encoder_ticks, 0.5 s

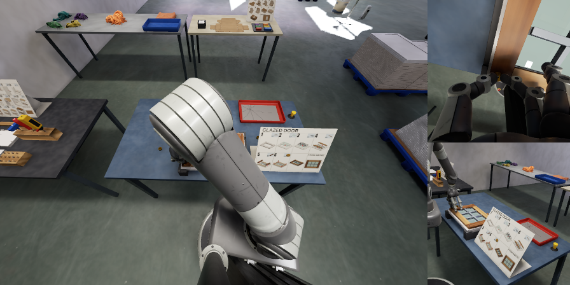R joints -72 34 -19 115 10 39 98, 334 405 927, 0 1 -100, 37 -93 -1, 4, tips 0 -14 173, 30 96 176, 0 13 175, -30 97 175. Torso joints 824. Base. Head 11 57. Camera 8 169 1680, 53 11 -84, 19 -98 0
1231,2437,1834,3355,2157,2487,3160,4,0,-14,173,30,96,176,0,13,175,-30,97,175,824,0,0,2048,2175,2697

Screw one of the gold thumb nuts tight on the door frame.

1215,2401,1811,3352,2118,2544,3163,47,0,-37,176,30,125,157,0,31,178,-30,125,157,824,0,0,2048,2174,2697
